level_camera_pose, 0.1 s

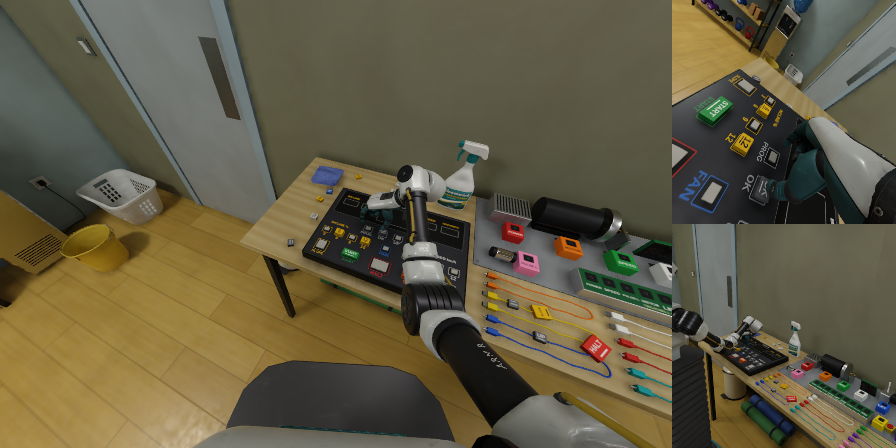R 124 569 511, -8 100 4, -91 -9 42, 36, tips 15 11 124, 15 82 126, 6 43 74, -10 40 66, -22 39 60. Base. Camera 650, 0 75 67, 100 0 0
R531642378492600504409491542036t500500500i500500500m500500500r500500500l500500500 B500500500

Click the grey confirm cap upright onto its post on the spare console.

R531648377492600503409491542036t499500500i500501500l501500500
